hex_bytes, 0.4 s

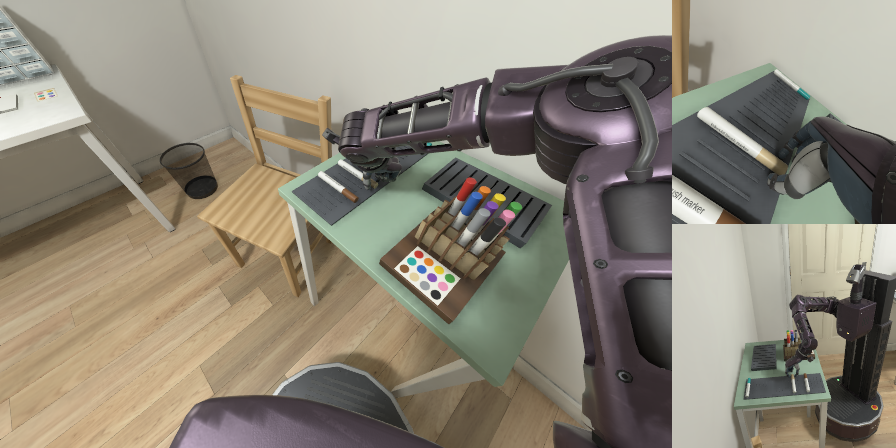R 89 390 428, -7 99 8, 73 0 68, 13, tips 13 21 104, 13 57 105, 6 36 62, -8 34 54, -18 33 48. Base. Camera 409, 0 79 61, 100 0 0

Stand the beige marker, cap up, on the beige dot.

7F07FB7EC7F1AD67FDD7A8008008008008008008008008008008008007FB7FF816800800800
